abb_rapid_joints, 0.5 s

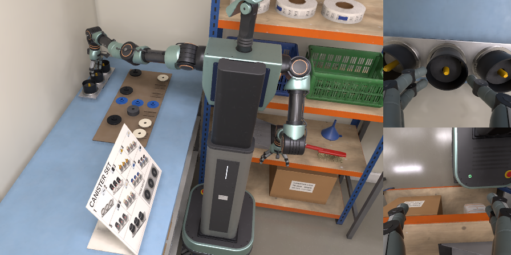R joints -42 5 106 4 -63 -89, 149 -259 606, 0 0 -100, 0 100 0, 126, tips 0 -75 146, 12 74 147, -12 74 147. L joints 40 66 29 40 -86 -53, 353 825 939, 0 12 -99, -100 0 0, 66, tips 0 42 145, 12 -41 146, -12 -41 147. Torso joints 715. Base. Camera -1307 18 2070, 75 10 -66, 17 -99 3
T_ROB_R: MoveAbsJ [-42.1,5.1,105.6,4.4,-63.2,-88.5], vmax, fine, tool0;
T_ROB_R: g_MoveTo 126.1;
T_ROB_R: Set_thumb [0.0,-74.9,145.6];
T_ROB_R: Set_index [11.5,73.6,146.7];
T_ROB_R: Set_middle [-11.5,73.6,146.7];
T_ROB_L: MoveAbsJ [40.2,65.7,29.0,40.0,-86.5,-52.8], vmax, fine, tool0;
T_ROB_L: g_MoveTo 65.8;
T_ROB_L: Set_thumb [0.0,41.7,145.4];
T_ROB_L: Set_index [11.5,-41.5,146.3];
T_ROB_L: Set_middle [-11.5,-40.9,146.5];
Set_torso [714.7];
Set_base [0.0,0.0,0.0];

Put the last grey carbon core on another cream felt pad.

T_ROB_L: MoveAbsJ [38.6,66.3,31.4,41.5,-87.8,-51.0], vmax, fine, tool0;
T_ROB_L: g_MoveTo 75.6;
T_ROB_L: Set_thumb [0.0,47.2,145.4];
T_ROB_L: Set_index [11.5,-45.4,146.2];
T_ROB_L: Set_middle [-11.5,-45.8,146.5];
Set_base [-0.1,0.0,0.0];
